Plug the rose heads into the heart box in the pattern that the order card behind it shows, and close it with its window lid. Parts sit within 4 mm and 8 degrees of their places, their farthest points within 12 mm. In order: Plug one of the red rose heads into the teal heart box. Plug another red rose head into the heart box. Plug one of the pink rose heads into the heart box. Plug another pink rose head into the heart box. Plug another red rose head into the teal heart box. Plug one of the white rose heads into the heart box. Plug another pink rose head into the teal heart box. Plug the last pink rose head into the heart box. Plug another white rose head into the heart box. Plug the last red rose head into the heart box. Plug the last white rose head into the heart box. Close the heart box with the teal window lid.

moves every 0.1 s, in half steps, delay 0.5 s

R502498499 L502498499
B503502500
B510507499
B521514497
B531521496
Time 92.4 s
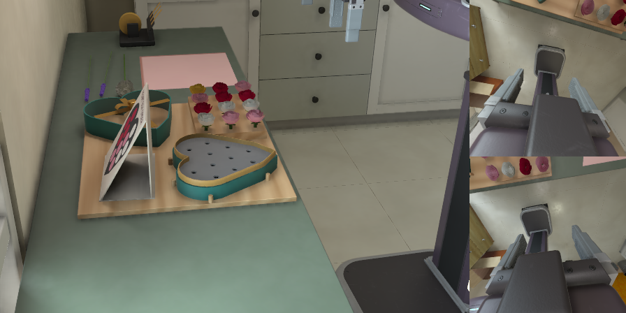C529 R545617672500600500479500598094e583501677 L562617603499600501480499598094e601502596

B540527496
B546532495
B551535494
B554536494
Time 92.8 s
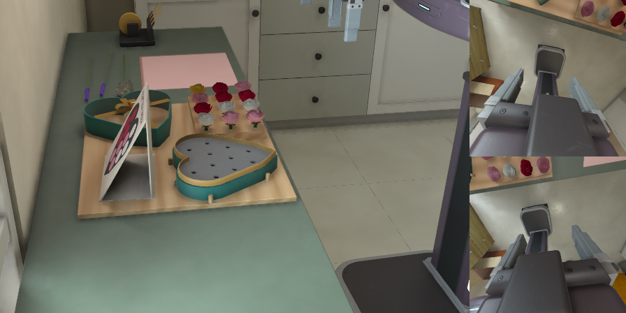C529 R544617671499600500479500598094e581501675 L560616602499600500480500598094e599502594

B555537494
B552535494
B548533494
B542529495
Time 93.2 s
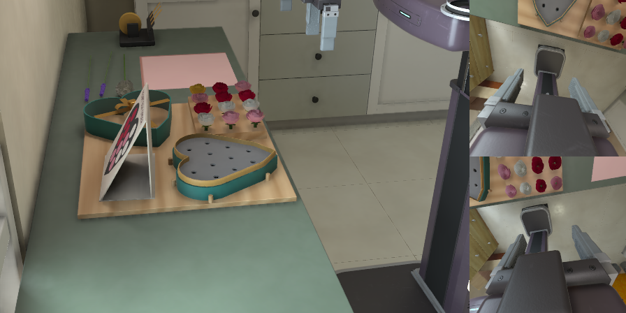C529 R529617656500600500481500598094e568501662 L544617586499600501481499598094e585502581

B535524496
B526517497
R507498506 L507498506 B516511498
hold
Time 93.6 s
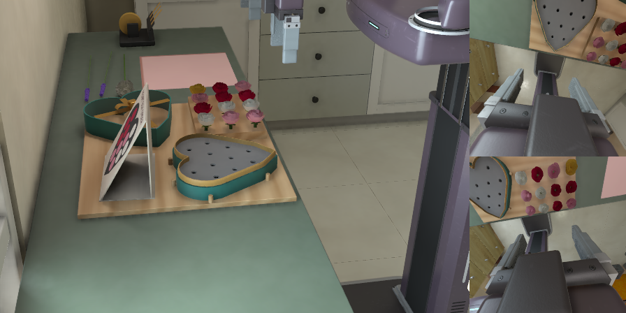C529 R509617638500600500483500598094e549501644 L524617569500600501483499599094e565502562

hold
hold
hold
hold
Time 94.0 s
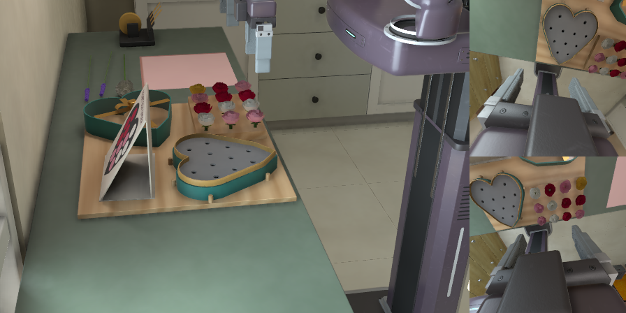C529 R498617627500600500484499599094e537501632 L512617558499600501484499599094e552502550

hold
hold
hold
hold
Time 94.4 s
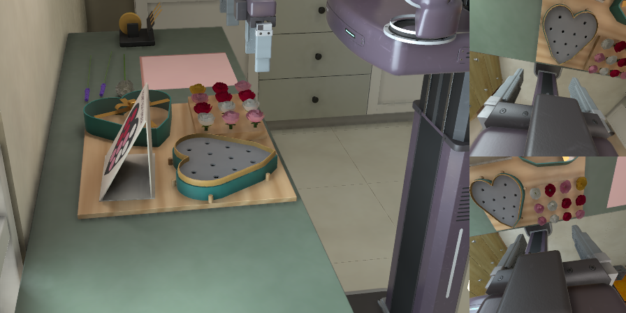C529 R499617628499600500484500599094e536501631 L512617558499600500484499599094e550502549

R496518501500500500491 L507504486500498500500
R488542503500500500483 L513514467500496500500
R480568504 L517524444500496500500
R472586507500500500491 L523530427500496500500
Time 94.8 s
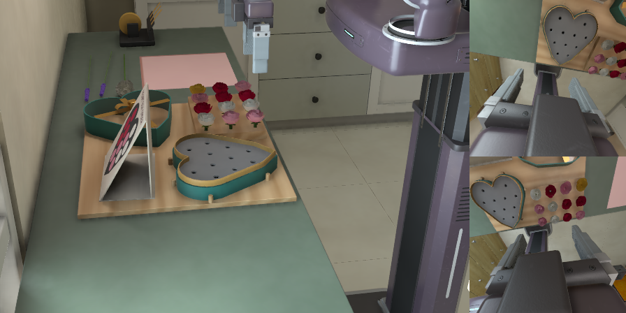C529 R497617628500600500484500599094e535501631 L511617558499600501484499599094e550502549

R471598507 L528534418500496500500
R471600507501500502491 L531534415498496501500
R471600507 L531534415497496499500
R471600509501500502492 L532534417497494499500
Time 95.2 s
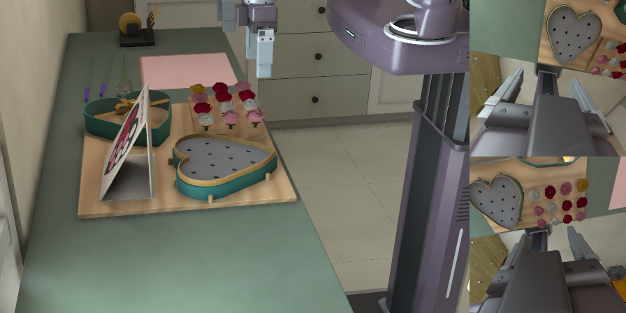C529 R496623628500600500484500599077e531504631 L513619553499600501483499598094e549503547

R471598507 L530536417
R472592507 L527534421498496501500
R483570505499500503500 L523526437498496501500
R493544503 L517516457498496501500
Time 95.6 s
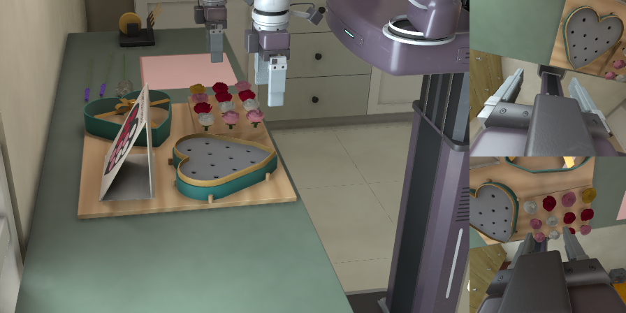C529 R489644630501600500484500599059e515519631 L518626536499600501480499598094e547505539

R497524503 L510508477
R501514502 L506502493499498498500
R500508500
hold
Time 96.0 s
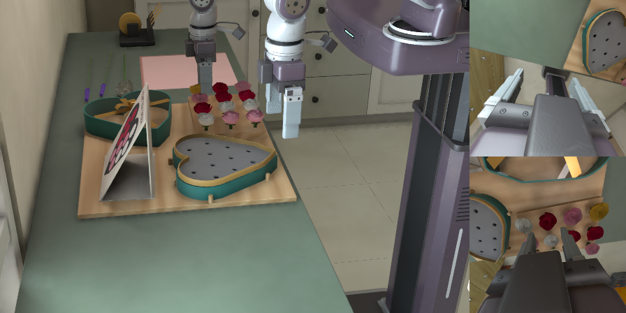C529 R483665631501600500484500599051e503538632 L523634519500600501476499597094e543510527

hold
L502498499
hold
R501498502
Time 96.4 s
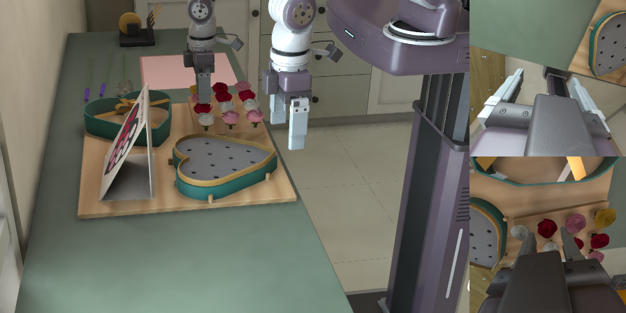C529 R482670632500600500484500599051e500545632 L525636514500600500474500597094e543512522

hold
hold
R503498501
L503498501
hold
